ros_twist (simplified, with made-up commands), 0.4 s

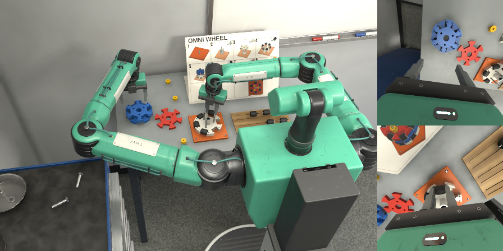R 541 144 62, 0 0 -100, -50 -87 0, 27. L 569 468 157, 0 0 -100, 0 -100 0, 85. Base. Camera -615 450 1362, 64 -11 -76, -17 -99 1

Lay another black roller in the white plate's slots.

right_twist: {linear: {x: -0.001, y: -0.001, z: -0.031}, angular: {x: 0.00, y: 0.00, z: 0.00}}
right_gripper: {position: 0.013}
left_twist: {linear: {x: 0.000, y: 0.000, z: 0.000}, angular: {x: 0.00, y: 0.00, z: 0.00}}
left_gripper: {position: 0.085}
cmd_vel: {linear: {x: 0.000, y: 0.000}, angular: {z: 0.000}}
